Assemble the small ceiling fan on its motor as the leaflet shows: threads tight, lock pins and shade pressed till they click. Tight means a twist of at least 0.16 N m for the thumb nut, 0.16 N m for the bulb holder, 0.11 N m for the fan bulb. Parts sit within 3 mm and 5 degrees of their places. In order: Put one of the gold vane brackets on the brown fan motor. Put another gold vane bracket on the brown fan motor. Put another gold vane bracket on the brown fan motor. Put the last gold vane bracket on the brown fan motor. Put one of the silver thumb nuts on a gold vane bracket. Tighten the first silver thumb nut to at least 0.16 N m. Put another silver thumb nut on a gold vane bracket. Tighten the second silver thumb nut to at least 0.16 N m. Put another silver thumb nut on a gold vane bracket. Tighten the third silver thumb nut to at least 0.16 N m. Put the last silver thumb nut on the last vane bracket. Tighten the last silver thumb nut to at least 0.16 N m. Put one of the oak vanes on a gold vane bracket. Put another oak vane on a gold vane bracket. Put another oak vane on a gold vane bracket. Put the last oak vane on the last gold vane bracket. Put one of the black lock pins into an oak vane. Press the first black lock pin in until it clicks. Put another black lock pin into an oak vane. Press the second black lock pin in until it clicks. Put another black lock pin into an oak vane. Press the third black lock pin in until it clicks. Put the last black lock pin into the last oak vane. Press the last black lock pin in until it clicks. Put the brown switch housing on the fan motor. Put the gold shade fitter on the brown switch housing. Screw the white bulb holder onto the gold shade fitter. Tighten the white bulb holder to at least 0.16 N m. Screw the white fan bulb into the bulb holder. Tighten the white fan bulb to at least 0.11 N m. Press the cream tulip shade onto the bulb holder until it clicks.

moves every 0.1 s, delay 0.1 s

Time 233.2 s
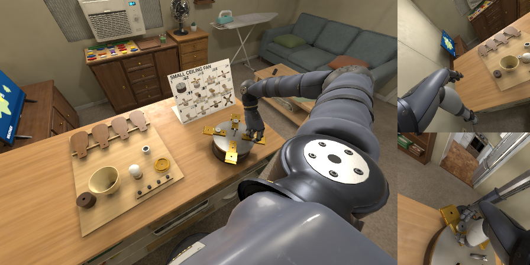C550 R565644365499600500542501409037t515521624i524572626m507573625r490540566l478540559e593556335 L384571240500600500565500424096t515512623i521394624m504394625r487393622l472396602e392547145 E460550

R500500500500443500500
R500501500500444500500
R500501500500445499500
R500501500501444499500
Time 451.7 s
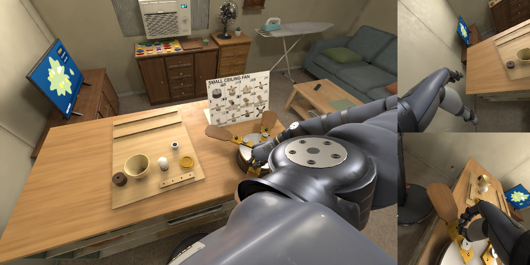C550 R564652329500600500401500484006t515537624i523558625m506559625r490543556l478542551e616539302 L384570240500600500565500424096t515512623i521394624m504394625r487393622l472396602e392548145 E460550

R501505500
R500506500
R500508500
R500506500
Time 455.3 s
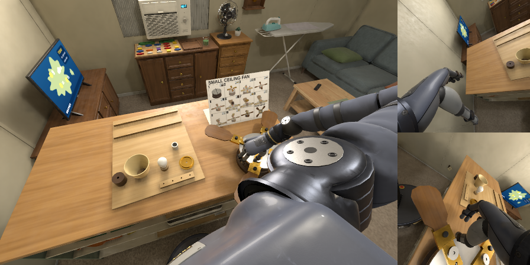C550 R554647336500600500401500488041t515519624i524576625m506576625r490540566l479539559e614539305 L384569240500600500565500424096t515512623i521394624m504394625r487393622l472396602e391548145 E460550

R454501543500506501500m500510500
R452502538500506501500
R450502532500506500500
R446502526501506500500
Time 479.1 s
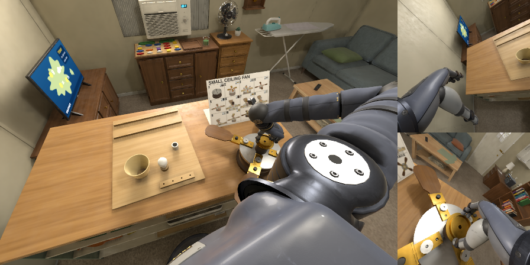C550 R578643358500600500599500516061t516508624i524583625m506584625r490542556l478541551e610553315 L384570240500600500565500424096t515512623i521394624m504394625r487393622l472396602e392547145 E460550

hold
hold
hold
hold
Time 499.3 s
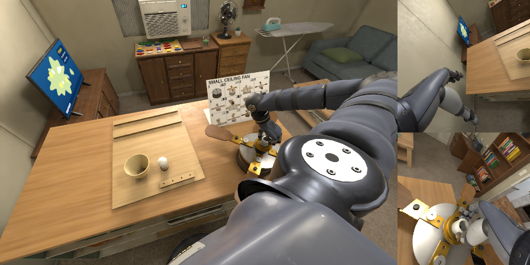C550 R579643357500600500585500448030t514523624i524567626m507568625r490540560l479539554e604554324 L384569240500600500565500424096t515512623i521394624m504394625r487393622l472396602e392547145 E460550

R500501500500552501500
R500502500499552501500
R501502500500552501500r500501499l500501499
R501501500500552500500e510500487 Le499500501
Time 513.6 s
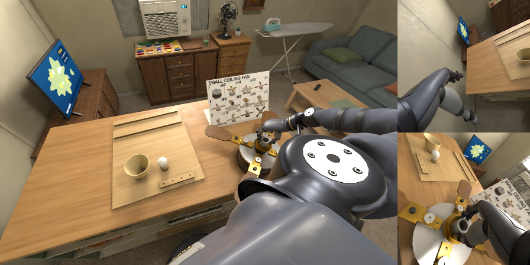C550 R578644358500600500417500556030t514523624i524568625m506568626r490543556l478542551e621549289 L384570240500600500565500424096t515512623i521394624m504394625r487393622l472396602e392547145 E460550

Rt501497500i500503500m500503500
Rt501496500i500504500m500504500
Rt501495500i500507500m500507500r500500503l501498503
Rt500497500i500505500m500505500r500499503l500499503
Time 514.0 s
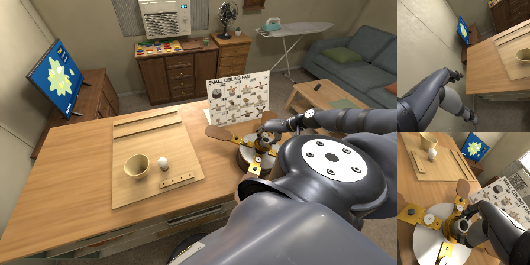C550 R578644357500600500418500557037t515520624i524571625m506572626r490543556l478542551e621548288 L384570240500600500565500424096t515512623i521394624m504394625r487393622l472396602e392547145 E460550

Rt500499500r500498507l501498506
Rr500499504l500499504
hold
Rr500500502l500500502
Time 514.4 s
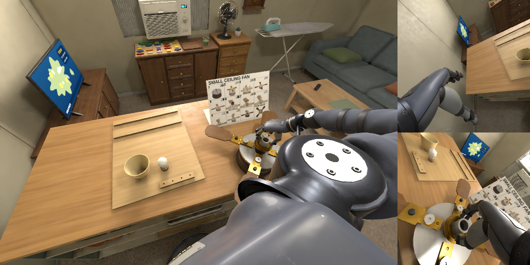C550 R578644357500600500418500557045t515517624i524576626m506577626r490541562l478540556e621548288 L384570240500600500565500424096t515512623i521394624m504394625r487393622l472396602e392547145 E460550

R500501500
Rr500500502
Rr500500502l501500501
R500501500500496500500
R500501500499478500500l500500501
R500501500499459500500r500499501
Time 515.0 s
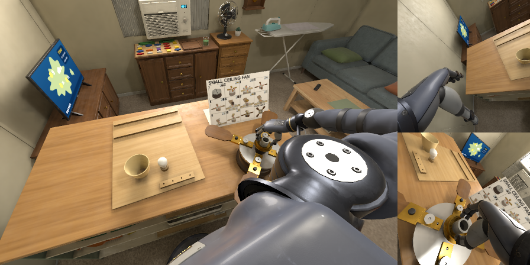C550 R578644357500600500417500555044t515517624i524576626m506577626r490541565l479540559e621548288 L384570240500600500565500424096t515512623i521394624m504394625r487393622l472396602e392547145 E460550

R500501501500450500500e492519529
R500502501500448500500
R500502501499448500500
R500501500499447500500e481502543
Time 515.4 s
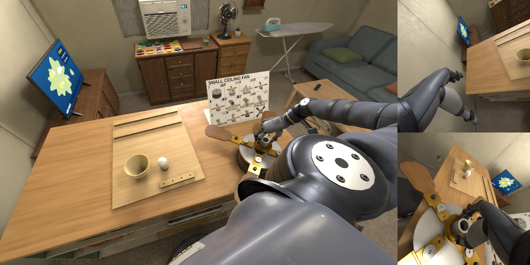C550 R578644357500600501400500490044t515517624i524576626m506577626r490540566l478540559e618555299 L384570240500600500565500424096t515512623i521394624m504394625r487393622l472396602e392547145 E460550

R500501499499447500500
R500500500500448499500
R500501500500448499500
R500502500499447499500
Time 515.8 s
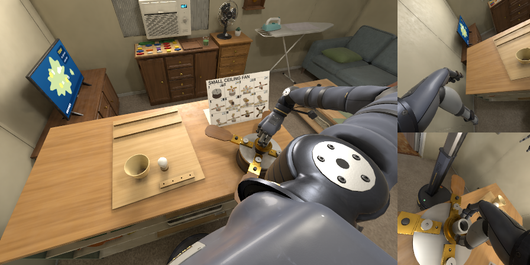C550 R578644357500600500436500423044t515517624i524576626m506577626r490540566l478540559e610555316 L384570240500600500565500424096t515512623i521394624m504394625r487393622l472396602e392547145 E460550

R500502500499447499500
R500501500500447499500
R500501500500448499500
R500501499500448499500
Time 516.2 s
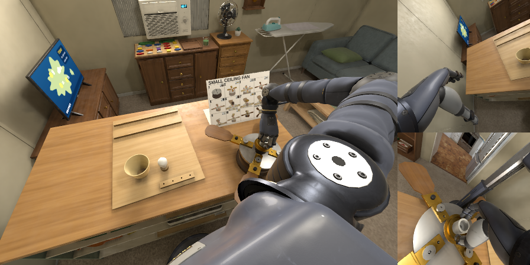C550 R578644357500600500510500400044t515517624i524576626m506577626r490540566l478540559e603555325 L384570240500600500565500424096t515512623i521394624m504394625r487393622l472396602e392547145 E460550

R500501500500448500500
R500501500500448500500
R499501500500448499500
R500501500500448499500e511502486 Le499500500
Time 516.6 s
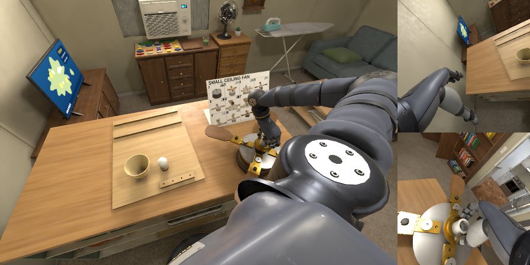C550 R579644358500600500577500436044t515517624i524576626m506577626r490540566l478540559e603555325 L384570240500600500565500424096t515512623i521394624m504394625r487393622l472396602e392547145 E460550

R500501500500449500500
R499501500501452500500t500504500i500495500m500495499
R500501499501470500500t500505500m500494499
R500501500500490500500i500494500
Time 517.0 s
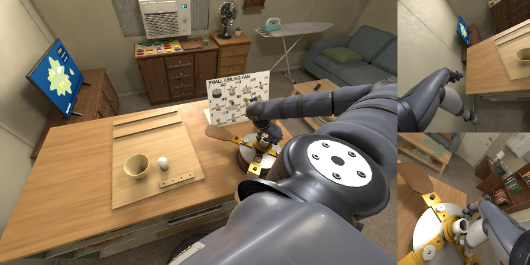C550 R578644358500600500600500507043t515518624i524575626m506576626r490540566l478540559e609554318 L384570240500600500565500424096t515512623i521394624m504394625r487393622l472396602e392547145 E460550

R500501501500499500500t500504500i500494500m500496500
Rt500503500i500494500m500496500
Rt500499500i499499499m500496500
Rt501501500i499498499m500501500
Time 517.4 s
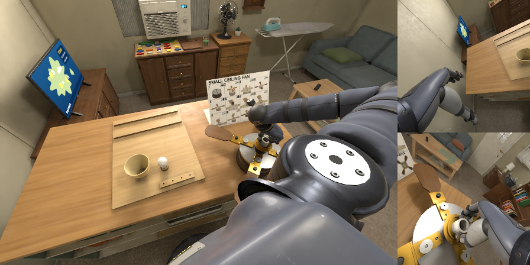C550 R578644357500600500599500517032t514522624i524569626m506570625r490540566l478540559e610554316 L384570240500600500565500424096t515512623i521394624m504394625r487393622l472396602e392547145 E460550

Rt501508499i499495499m500498499r500501499l501500499
Rt502515497i499492499m500495498r500500497l501500497
Rt502518496i499490498m500492498
R500501500500504500500r500500497
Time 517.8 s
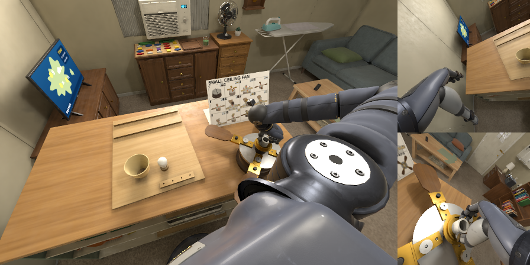C550 R578644358500600500599500516031t514523624i524568626m506569625r490540565l479540558e609554317 L384569240500600500565500424096t515512623i521394624m504394625r487393622l472396602e392547145 E460550

R500501500500522500500t502517496i499489498r500500497l500500498
R501502500500541500500t502514497i499491498r500500497l500500498
R500502500500550500500t502513497i499492498m499495498r500500497l501501498
R500502500499552500500t503515497m499494498r500500497l501501498
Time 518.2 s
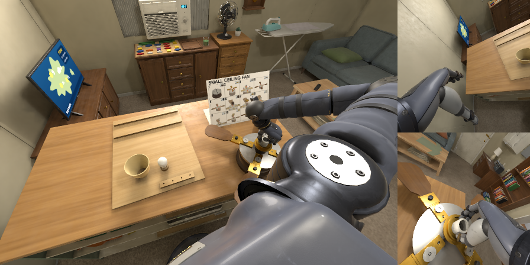C550 R578644358500600501599500485030t514523624i524567626m507568625r490540561l479540555e606554321 L384569240500600500565500424096t515512623i521394624m504394625r487393622l472396602e392547145 E460550

R501502500499552500500t503517496i499491498l500501498
R501502499500552500500t503518496m500493498r500501498l500500498
R501502500500553500500l500500498
R501502500500553501500r499501499l500501498
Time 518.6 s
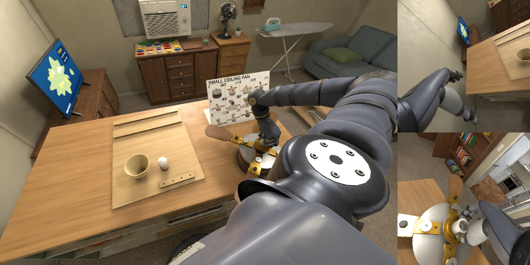C550 R579644357501600500560500420029t514523624i525567626m506568625r491540558l479541553e602555326 L384570240500600500565500424096t515512623i521394624m504394625r487393622l472396602e392547145 E460550

R501502500500552501500
R501502499500552500500r499501499e511501487 Le499500501
R501502499500552500500
R501502499501552501500
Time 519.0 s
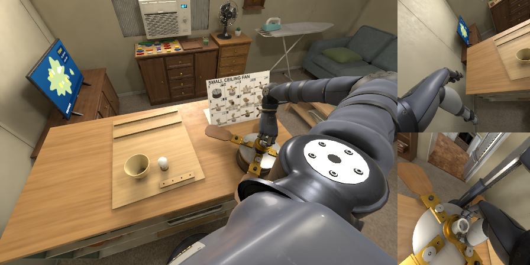C550 R578644357501600500486500401029t514523624i525567626m506568625r490541557l478542551e604554324 L384569240500600500565500424096t515512623i521394624m504394625r487393622l472396602e392547145 E460550

R501502499501552501500t504518496r500502499e520502470 Le499500500
R501502499500552500500
R501502499500553500500e521503461
R501502499501553500500 Le498502500
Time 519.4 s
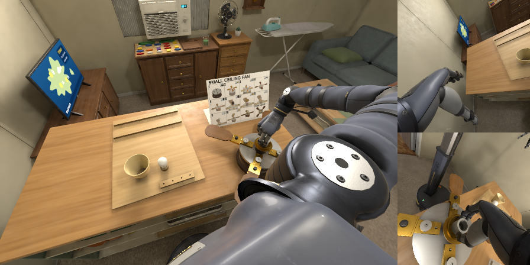C550 R578644358500600499420500440029t514523624i525567626m506568625r490543556l478542551e612555313 L384569240500600500565500424096t515512623i521394624m504394625r487393622l472396602e392547145 E460550

R501502499501552501500
R501502498501552500500
R500502499501552500500i498490497e512487462
R500502499501549500500t503513497i498492498m500495498
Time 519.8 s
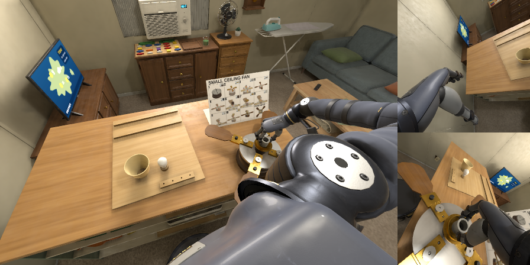C550 R578644358500600499401500514029t514523624i525568626m506568625r490543556l478542551e619554295 L384569240500600500565500424096t515512623i521394624m504394625r487393622l472396602e392547145 E460550

R500501499501531501500t501505499i500498499m500498499
Rt500499500i500501500m500501500
Rt500498500i500502500m500502500
Rt501497500i500503500m500503500
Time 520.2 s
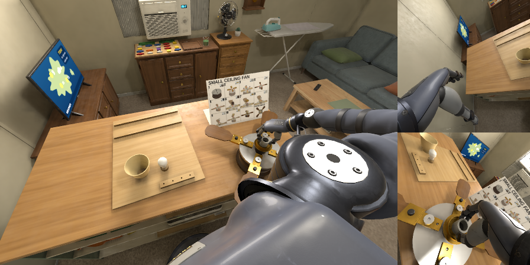C550 R578644358499600500418499557032t514522624i525568626m506569625r490543556l478542551e621549288 L384570240500600500565500424096t515512623i521394624m504394625r487393622l472396602e392547145 E460550

Rt501496500i500504500m500504500
Rt501495500i500508500m500506500r500498503l500498504
Rt501498500i499506500r500499503l500499503
Ri499503500r500498506l501498506
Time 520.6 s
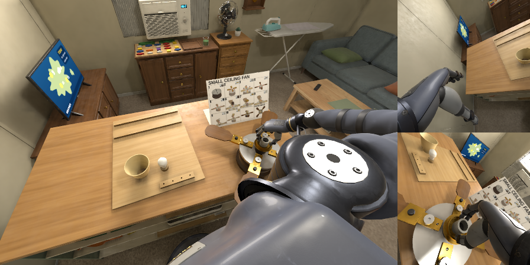C550 R578644358499600500418499557041t514518624i524573626m506573625r490543557l478541551e621549288 L384570240500600500565500424096t515512623i521394624m504394625r487393622l472396602e392547145 E460550

Rr500499504l500499503
hold
Rr500500502l500500502
Rr500500502l501499502
Rr500500502l501500502
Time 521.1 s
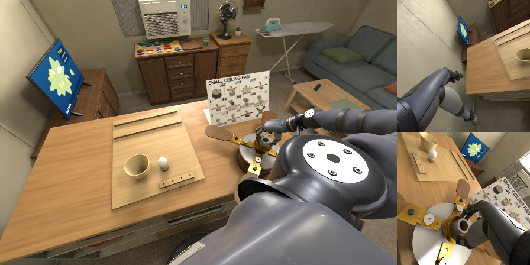C550 R578644358499600500418499557044t515517624i524577626m506576625r490541563l478539557e621549288 L384570240500600500565500424096t515512623i521394624m504394625r487393622l472396602e392547145 E460550

Rr500500502l501500502
R500502500500497499500
R501502499500479499500l500500501
R501501499500459499500r500499501e496520515
R500501500500450499500
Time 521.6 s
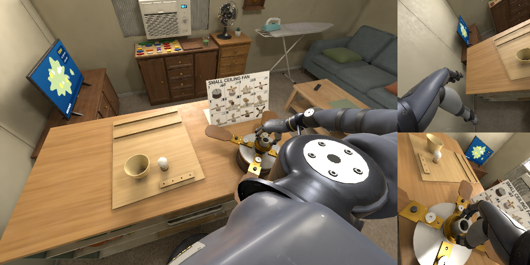C550 R578645357500600500411500545044t515517624i524577626m506576625r490541565l479539560e621551289 L384570240500600500565500424096t515512623i521394624m504394625r487393622l472396602e392547145 E460550

R500501500499448499500e488511539
R500501501499447500500
R499501501499447500500
R499501499500448499500
